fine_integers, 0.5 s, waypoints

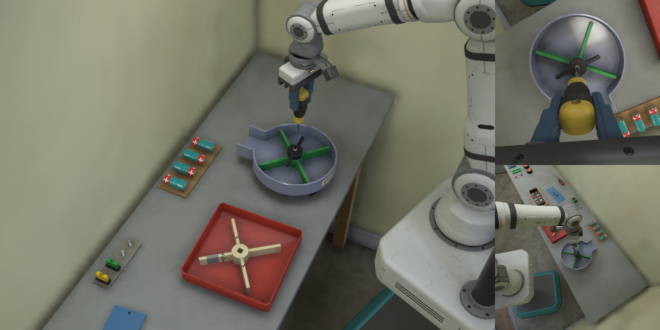R 486 114 262, 0 0 -100, 3 100 0, 31. Base. Camera -209 954 1268, 48 -46 -75, -69 -72 0
48646,11433,26241,531,31384,-46,3108,0,0,0

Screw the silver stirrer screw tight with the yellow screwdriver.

48942,11777,26022,15153,27501,-73,99,-64,0,5
